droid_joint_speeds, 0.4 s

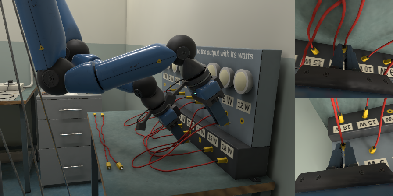R joints 17 6 105 10 -77 -16, 576 -329 159, 57 0 -82, 0 100 0, 11. L joints -50 25 56 -32 -59 61, 536 -162 46, 59 0 -80, 0 100 0, 11. Torso joints 781. Base. Camera 186 -963 361, 27 94 -20, 96 -27 3

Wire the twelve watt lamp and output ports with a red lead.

[0.00, 0.04, -0.06, 0.01, 0.01, -0.01, 1.00, 0.01, 0.06, -0.12, -0.01, 0.05, 0.02, 1.00, 0.000, 0.000, 0.000, 0.000]
